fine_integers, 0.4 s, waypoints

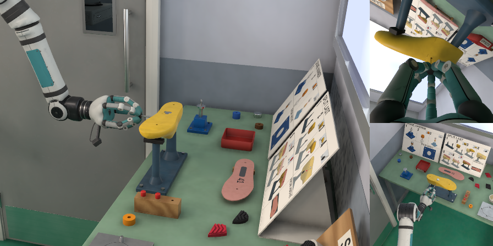R 763 221 1017, 100 2 1, -2 91 42, 10, tips 0 -14 145, 11 -4 146, 7 10 145, -8 11 146, -14 -4 146. Base. Camera 1212 -1003 1521, -22 90 -37, 97 25 3
76291,22058,101723,3261,15372,3585,1032,0,-1421,14536,1129,-374,14614,668,962,14505,-783,1105,14614,-1434,-440,14586,0,0,0

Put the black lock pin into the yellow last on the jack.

77367,22120,101739,3315,15450,3609,1982,-100,1081,12734,-2273,621,11716,-1211,-1635,12003,918,-2194,11514,2266,559,11186,-42,-54,2
